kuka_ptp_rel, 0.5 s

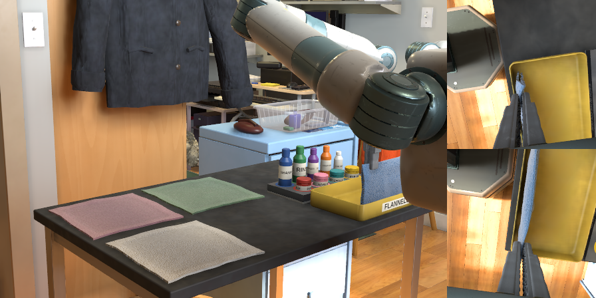R joints 114 72 -107 142 -81 88 -20, 377 -336 900, 0 -1 -100, 100 0 0, 5. L joints 112 -5 -101 112 106 -71 22, 377 -142 898, 0 0 -100, 100 -1 0, 5. Torso joints 594. Base. Camera -535 1108 1274, 75 -63 -22, -64 -77 1

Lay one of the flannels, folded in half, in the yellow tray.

R: PTP_REL {A1 -3.40, A2 -1.80, A3 -1.51, A4 -4.41, A5 -1.77, A6 -2.22, A7 -2.73}
R: GRIP(4.4)
L: PTP_REL {A1 -2.77, A2 0.73, A3 -2.31, A4 -3.62, A5 0.38, A6 0.78, A7 -4.37}
L: GRIP(4.2)
